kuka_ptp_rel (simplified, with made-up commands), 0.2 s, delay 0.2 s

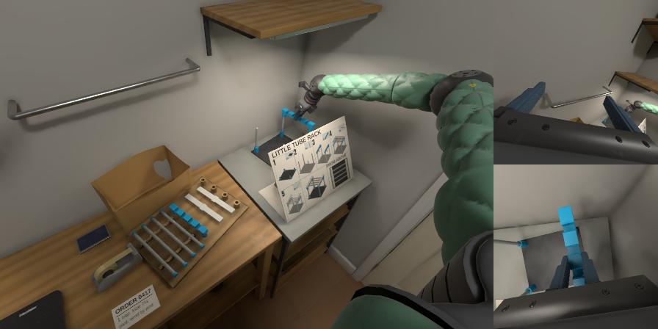R joints 83 57 -106 64 104 -46 -18, 943 -628 175, 36 14 -92, 35 -94 0, 22. L joints 58 92 -43 143 34 -32 -109, 619 332 680, 91 -40 -7, -39 -92 6, 110. Torso joints 850. Base. Head -22 45. Camera 135 -29 811, 66 -26 -71, -37 -93 0

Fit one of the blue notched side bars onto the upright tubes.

R: PTP_REL {A1 0.40, A2 0.50, A3 0.22, A4 0.81, A5 -0.36, A6 -0.15, A7 0.42}
R: GRIP(37.2)
L: PTP_REL {A1 0.03, A2 0.15, A3 0.00, A4 0.07, A5 -0.03, A6 0.08, A7 0.11}
